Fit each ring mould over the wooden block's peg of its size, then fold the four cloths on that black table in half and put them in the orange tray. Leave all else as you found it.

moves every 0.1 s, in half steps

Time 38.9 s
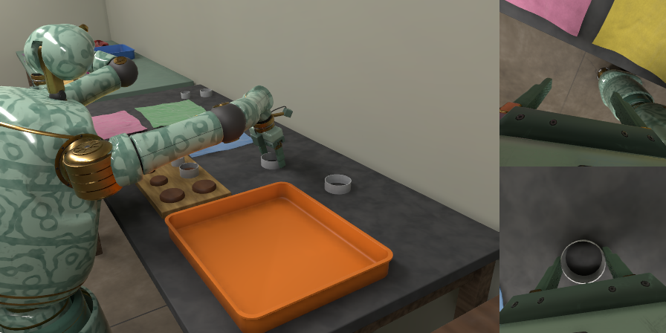C524 R516649588522596517561500421072e485588509 L331620624499600500564500424110e401577608

hold
R499498499500500500496
R499498499500500500509
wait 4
R499490499
R499480499
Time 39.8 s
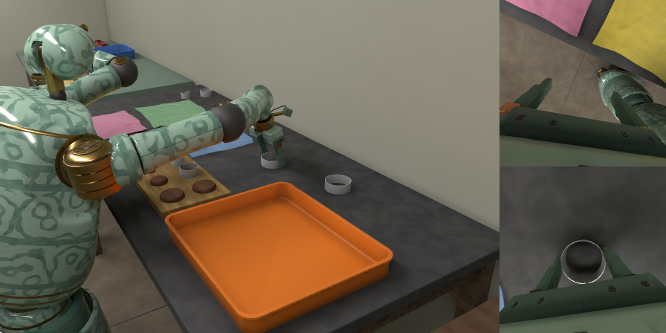C524 R516648588522596517561500421072e485587509 L331620624499600500564500424110e401577608

R499464499
R499454499
R496440496
R488434489500504500500
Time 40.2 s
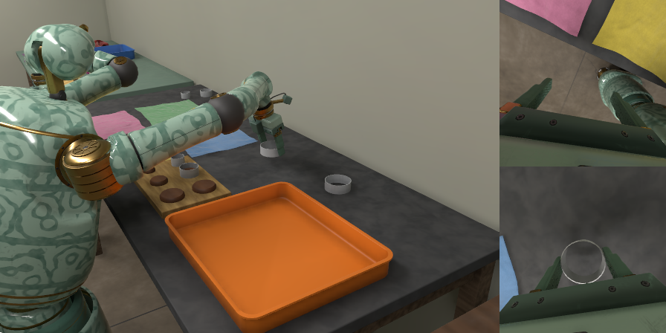C524 R515637587522596517561500420072e484582508 L331620624499600500564500424110e401577608

R467438473500512500500e510462467
R447450456500518500500
R439466444500522500500
R434478441500524500500
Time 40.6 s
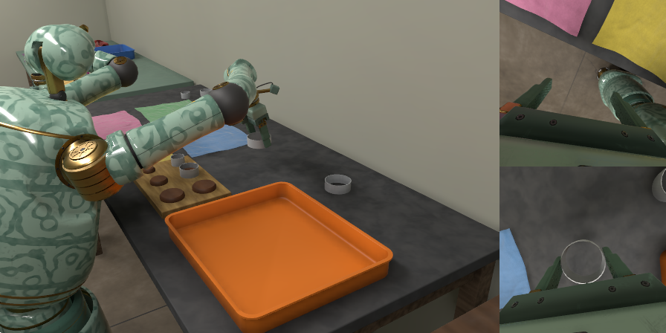C524 R504628577525596514549501413072e487573498 L331620624499600500564500424110e401577608

R431486441499524501500
R431492441499524501500
R430496440499524501500
R428498438499526501500
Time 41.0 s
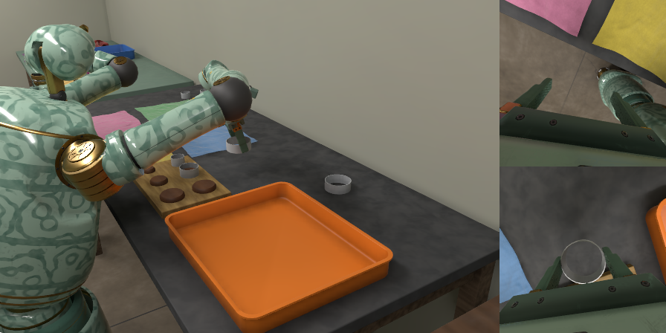C524 R489627565526596509532501405072e489568489 L331620624499600500564500424110e401578608

R430498437499526501500
R431500438500526500500
R430500440500526500500
R430500440499524501500
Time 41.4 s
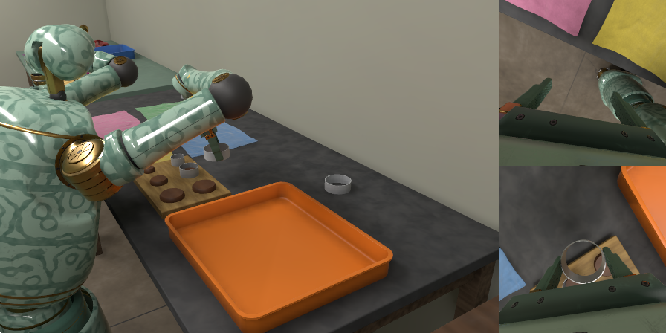C524 R476626553528596505515501401072e489565484 L331620624499600500564500424110e401578608

R430502440499524501500
R430504440499526501500
R430508440499526501500
R430510440499524501500
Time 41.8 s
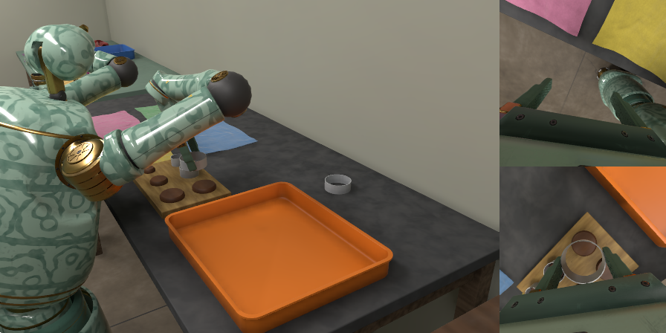C524 R459628538528596499494501400072e489564483 L331620624499600500564500424110e401578608

R435516445499522501500e503516519
R444522453500520500500
R457528464500516500500
R469528474499510501500
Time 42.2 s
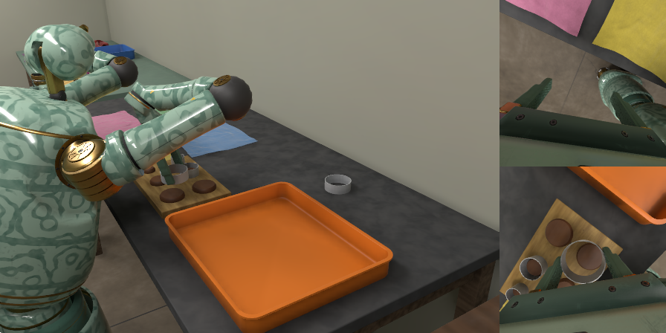C524 R448633529528596495481500402072e489567488 L331620624499600500564500424110e401578608

R482526486
R493520495501502501500
R496510498
R499502499
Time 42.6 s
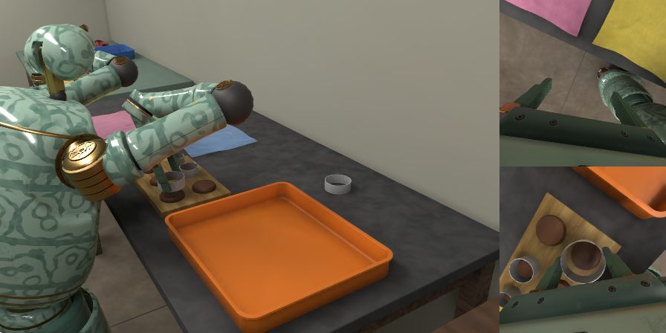C524 R446636528527596495480500402072e490570490 L331620624499600500564500424110e401577608

hold
R500500500
hold
hold
hold
R500500500
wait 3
R499502499
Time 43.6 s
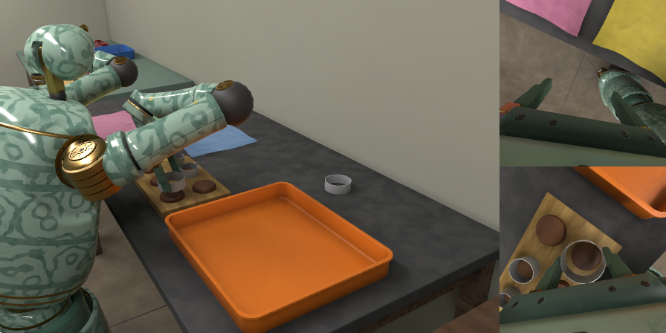C524 R446637528527596495480500402072e490570490 L331620624499600500564500424110e401577608

R497508497
R496514496
R496516496
R497516497
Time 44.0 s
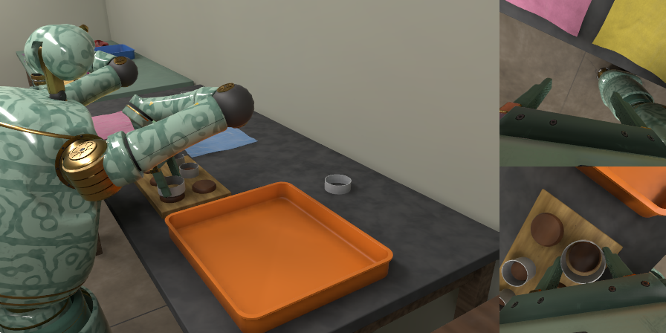C524 R446640527527596495480500402072e490572491 L331620624499600500564500424110e401577608

R499516499
R499514499
R499512499
R500510500
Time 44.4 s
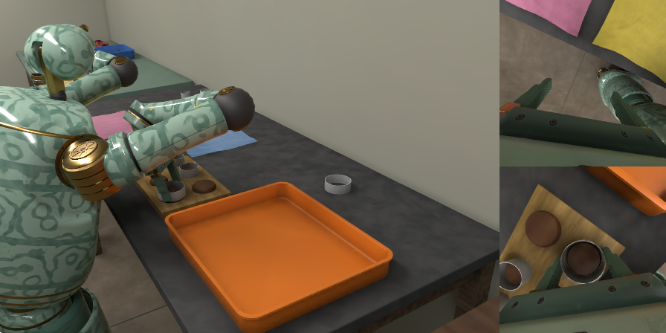C524 R446643527527596495480500402072e491574492 L331620624499600500564500424110e401577608

R500508500
R499504499
R499504499
hold
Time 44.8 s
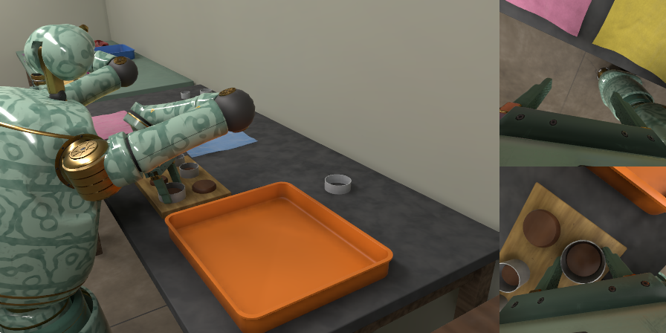C524 R446645527527596495480500402073e491575492 L331620624499600500564500424110e401577608

hold
hold
R499500499500500500516
hold
hold
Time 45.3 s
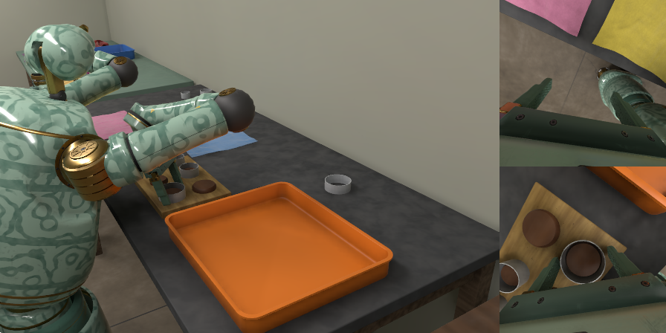C524 R446645527527596494480500402088e491575492 L331620624499600500564500424110e401578608

R500500500
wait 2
R499488499
R499476499
R499464499
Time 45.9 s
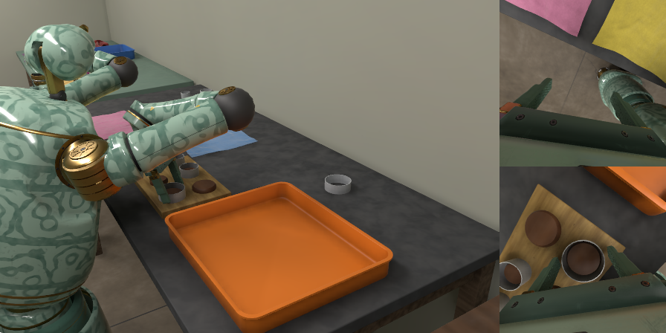C524 R446642527527596494480500402088e490574492 L331620624499600500564500424110e401577608

R501452499
R507438499
R517430501499498499500
R542436505499494499500
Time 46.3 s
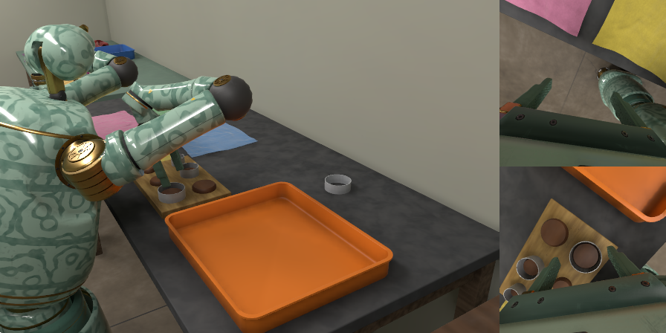C524 R448629527527596495480500402088e489565486 L331620624499600500564500424110e401577608

R567452509500490500500
R584472510500486500500
R590486511499486499500
R591494512500486497500
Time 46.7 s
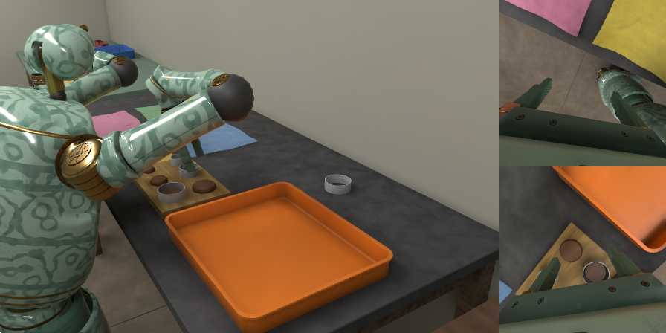C524 R465622530527596497490500401088e490562471 L331620624499600500564500424110e401577608

R590498513500486497500
R593498514500486497500
R593498514500486497500
R593500514500486497500
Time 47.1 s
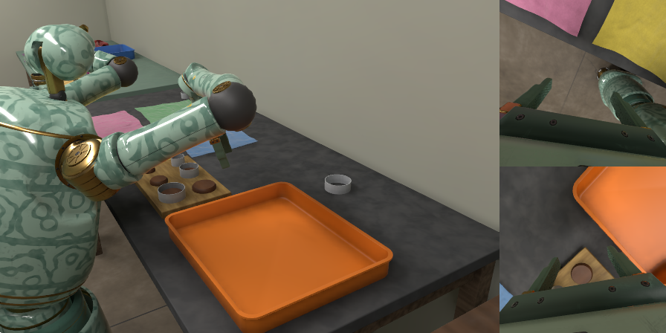C524 R486622533528596500500500400088e491564463 L331620624499600500564500424110e401577608

R591500512500486497500
R593500514500486497500
R593500514500486497500
R591502512501486499500
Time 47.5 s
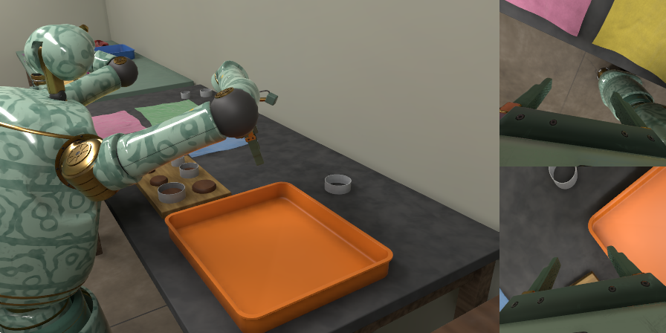C524 R504622535529596503509500400088e492567461 L331620624499600500564500424110e401577608

R593502514501486499500
R593502514500486497500
R591502515500484497500
R591506515500486497500
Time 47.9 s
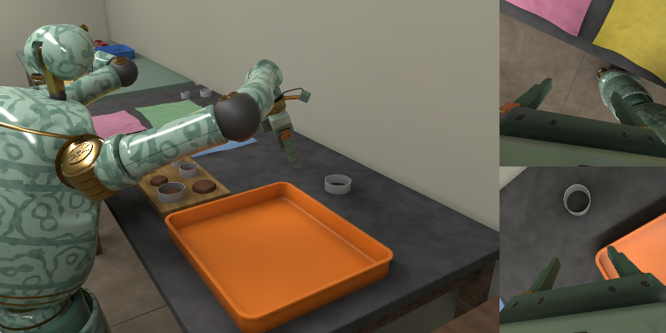C524 R527622538529596507522500402088e493570464 L331620624499600500564500424110e401577608

R591512515500486497500
R591520515500486497500
R586528515500488497500
R576538513501490499500
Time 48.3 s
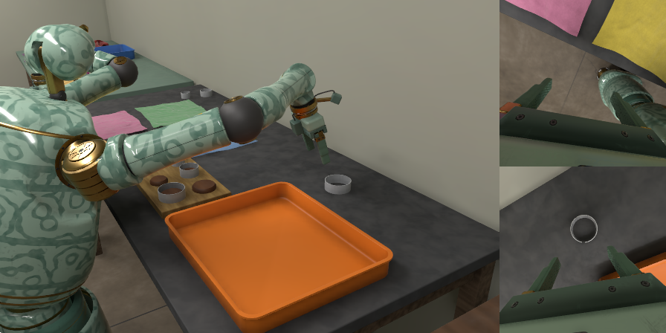C524 R547626541529595510532500405088e495574473 L331620624499600500564500424110e401577608

R564544512501492499500
R548548511
R528546510499498499500
R514536506499498499500
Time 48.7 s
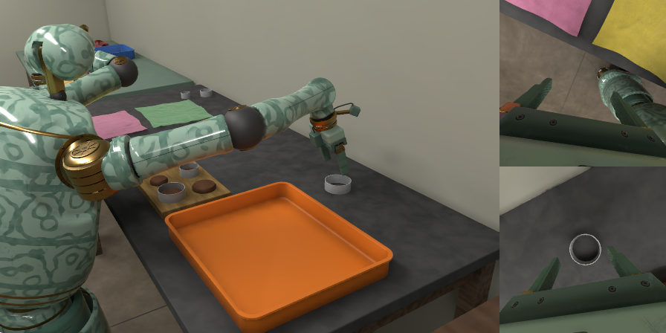C524 R558635543528595511535500406088e495582482 L331620624499600500564500424110e401577608

R508524503
R504512502
hold
hold
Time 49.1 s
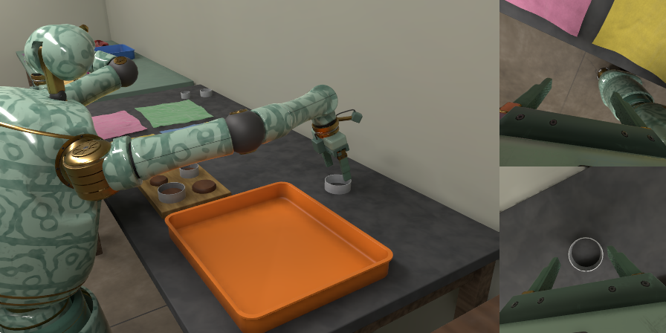C524 R559639544529595511536500407088e495584483 L331620624499600500564500424110e401577608

hold
R499504499
R500512497
R502522496
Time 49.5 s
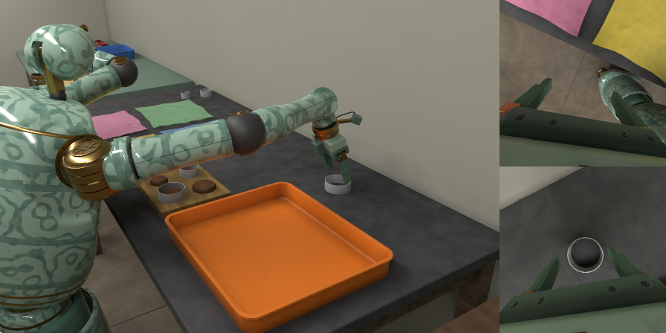C524 R559641543529595511536500407088e495585483 L331620624499600500564500424110e401577608

R502528496501500499500
R502530496
R500528497
R500522500
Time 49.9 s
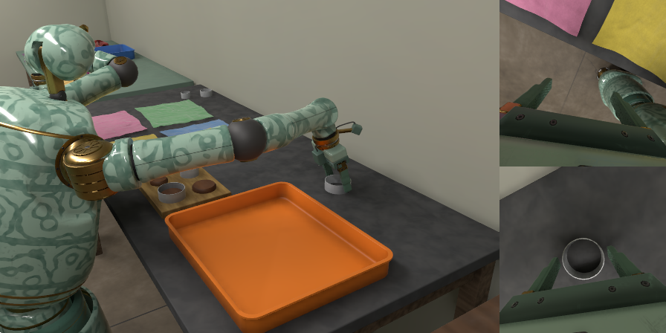C524 R559648543529595511536500407088e496588482 L331620624499600500564500424110e401577608

R500516500
hold
R499500499
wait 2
R499498499500500500497
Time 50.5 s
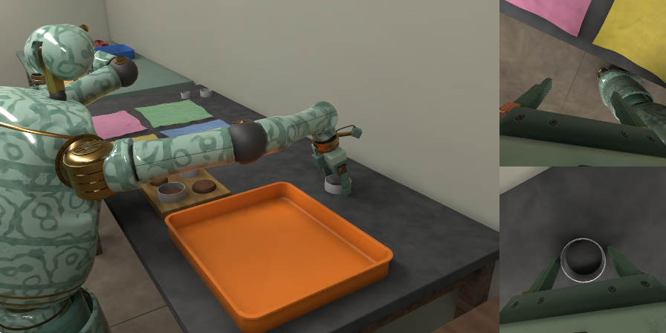C524 R559649543529595511536500407088e496589482 L331620624499600500564500424110e401577608

R499498499500500500496
hold
R500498500500500500497
hold
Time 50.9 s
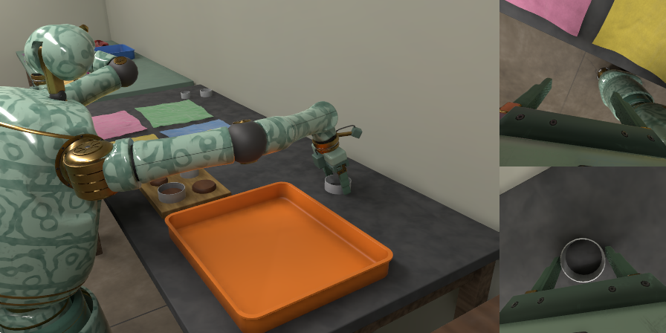C524 R560649543529595511536500407081e496589482 L331620624499600500564500424110e401577608

R499498499500500500497
R499498499
R499498499500500500497
hold
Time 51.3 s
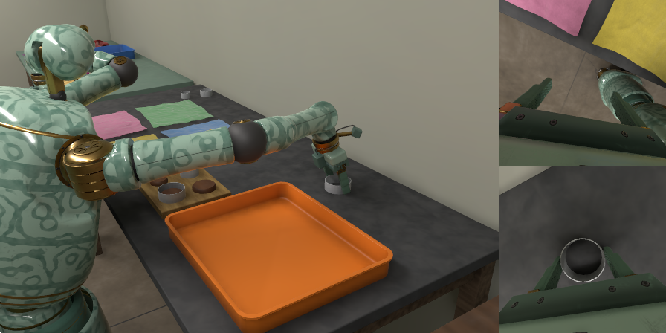C524 R559649543529595511536500407075e496589482 L331620624499600500564500424110e401577608

R500498500500500500497
hold
R499498499500500500497
hold
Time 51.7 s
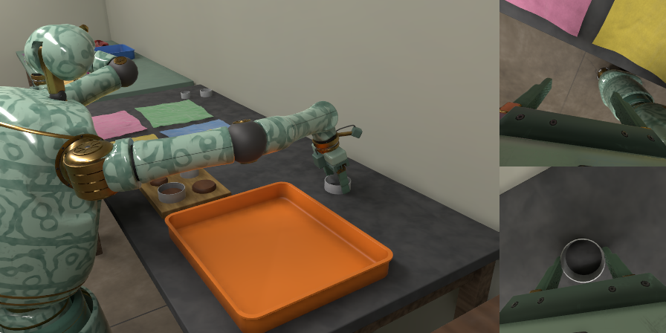C524 R559649543529595511536500407072e496589482 L331620624499600500564500424110e401577608

hold
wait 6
R499490499
R499480499
R499468499
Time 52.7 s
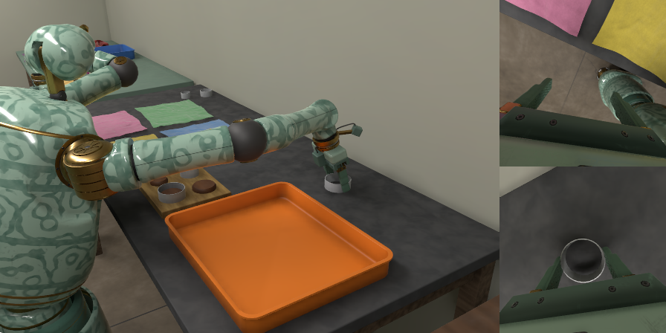C524 R559648543529595511536500407072e496588482 L331620624499600500564500424110e401577608

R497458500
R494446500
R487440501
R465444499
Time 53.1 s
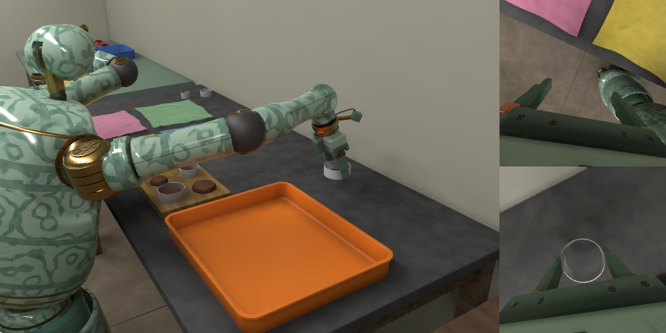C524 R558636543529595511536500407072e495582481 L331620624499600500564500424110e401577608

R441454497
R425466494500498500500
R418476496
R414484497500500500500
